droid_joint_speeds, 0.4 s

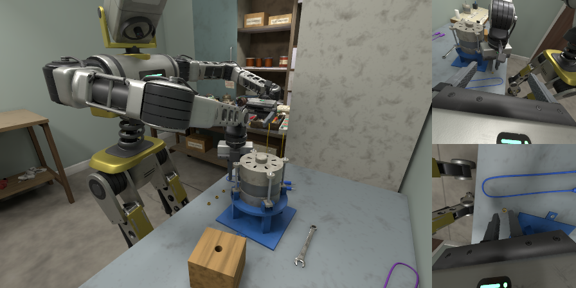R joints 85 6 -107 93 -95 73 -19, 376 39 46, 0 0 -100, 95 30 0, 20. L joints 80 72 -97 99 -22 69 -99, 374 194 198, -18 -92 -35, -98 19 0, 110. Torso joints 417. Base. Camera 592 -540 426, -41 83 -39, 90 43 -2

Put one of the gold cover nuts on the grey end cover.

[-0.03, -0.02, -0.03, -0.03, -0.02, -0.03, -0.12, 0.82, 0.00, 0.00, 0.00, 0.00, 0.00, 0.00, 0.00, 0.00, 0.000, 0.000, 0.000, 0.000]
